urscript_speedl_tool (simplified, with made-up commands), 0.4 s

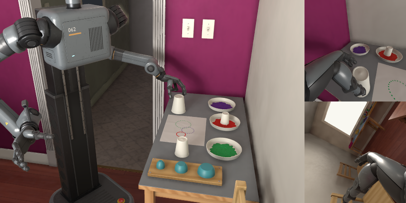R -378 561 807, 81 -5 -58, -55 25 -80, 96, tips 17 -13 122, 29 106 123, 6 107 125, -18 107 121. L 144 714 1559, 28 84 -46, -85 -1 -53, 78, tips 17 1 124, 28 -92 125, 6 -94 125, -13 -40 66. Base. Camera 813, 0 44 90, 100 0 0

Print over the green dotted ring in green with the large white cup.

right: speedl(in_tool([0.000, 0.000, 0.000, 0.00, 0.00, 0.00]), a=5)
right: rq_move(0)
right: set_thumb([0.000, 0.000, 0.000])
right: set_index([0.000, 0.000, 0.000])
right: set_middle([0.000, 0.000, 0.000])
right: set_ring([0.000, 0.000, 0.000])
left: speedl(in_tool([0.000, 0.001, 0.061, 0.00, 0.00, 0.00]), a=5)
left: rq_move(64)
left: set_thumb([0.000, -0.002, 0.000])
left: set_index([0.001, 0.002, 0.000])
left: set_middle([0.000, 0.000, 0.000])
left: set_ring([0.000, 0.000, 0.002])
set_base([0.000, 0.000, 0.000])
